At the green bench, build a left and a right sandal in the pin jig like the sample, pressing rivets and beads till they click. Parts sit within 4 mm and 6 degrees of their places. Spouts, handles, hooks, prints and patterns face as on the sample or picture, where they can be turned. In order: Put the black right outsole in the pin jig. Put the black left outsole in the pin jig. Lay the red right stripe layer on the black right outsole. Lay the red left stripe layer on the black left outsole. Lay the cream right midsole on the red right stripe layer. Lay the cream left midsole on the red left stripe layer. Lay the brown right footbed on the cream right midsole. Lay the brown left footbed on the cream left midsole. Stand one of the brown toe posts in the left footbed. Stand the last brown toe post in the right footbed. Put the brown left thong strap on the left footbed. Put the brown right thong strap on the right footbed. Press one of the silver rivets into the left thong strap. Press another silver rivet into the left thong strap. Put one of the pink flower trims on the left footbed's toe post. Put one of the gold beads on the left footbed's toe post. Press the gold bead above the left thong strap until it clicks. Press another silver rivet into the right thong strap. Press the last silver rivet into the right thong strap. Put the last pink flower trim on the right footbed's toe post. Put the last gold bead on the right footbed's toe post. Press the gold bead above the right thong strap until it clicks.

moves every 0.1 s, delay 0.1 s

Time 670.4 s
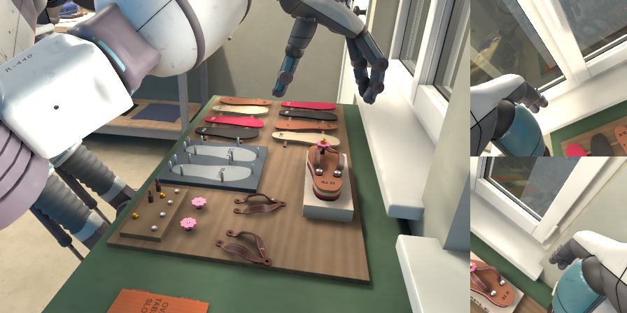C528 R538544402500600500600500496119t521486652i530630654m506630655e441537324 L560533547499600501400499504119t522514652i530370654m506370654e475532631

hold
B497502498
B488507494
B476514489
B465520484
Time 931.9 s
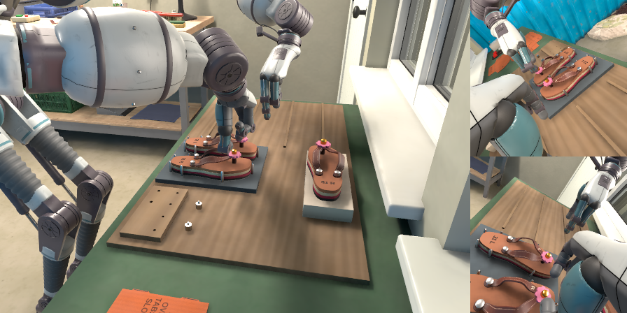C528 R500591442500600501543499590021t524529633i525588636m509554593e398520360 L524589499500600500534500594047t521488654i521396655m509446593e478507614

R501500500500505499500
R500500500500503500500
Ri500499499
hold
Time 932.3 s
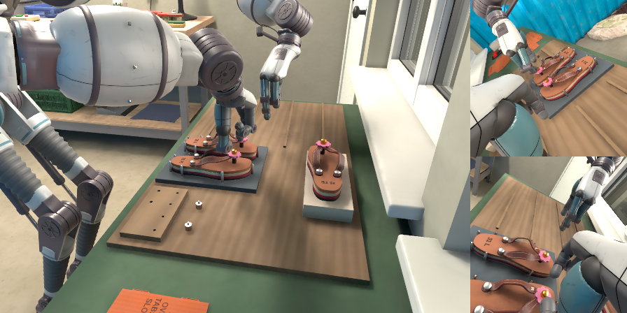C528 R501591442500600501549499587020t524529633i525587636m509554593e397519359 L524589499500600500534500594047t521488654i521396655m509446593e478507614

Ri500499500
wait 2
R500505500
R500510500
R500511500
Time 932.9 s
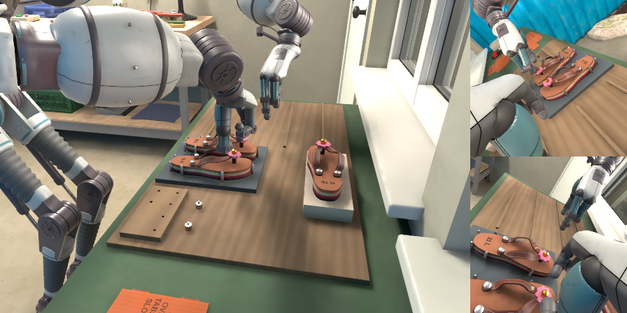C528 R500592442500600501548500587020t524530633i525586635m509554593e397519359 L524589499500600500534500594047t521488654i521396655m509446593e478507614

R500510500
R500509501
R500508501
R500505500
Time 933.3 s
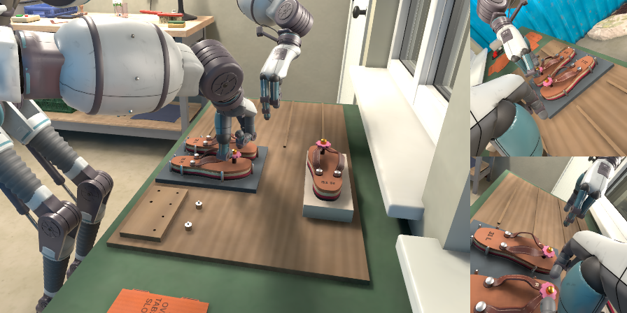C528 R501597442500600501548499588020t524530633i525586635m509554593e397521360 L524589499500600500534500594047t521488654i521396655m509446593e478507614

hold
hold
Rt500501500i500498500
Rt500505500i501495500
hold
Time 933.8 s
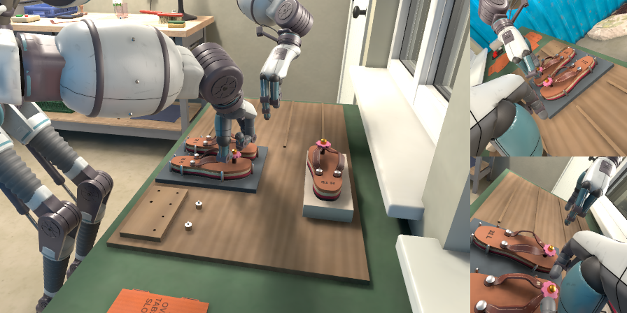C528 R501597442500600501548499588017t524531633i526584635m509554593e397521360 L524589499500600500534500594047t521488654i521396655m509446593e478507614

Ri501495500
Rt500502500i500495500
Ri500495500
Rt500502500i500495500
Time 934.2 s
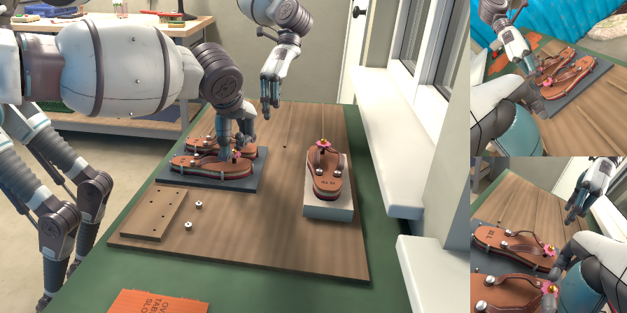C528 R501597442500600501548499588011t524535633i526578635m509554593e397521360 L524589499500600500534500594047t521488654i521396655m509446593e478507614

Rt500499499i500499499
R500500500t500501499i500498499m500500497
Rm500499496
Rt500504499i500497499
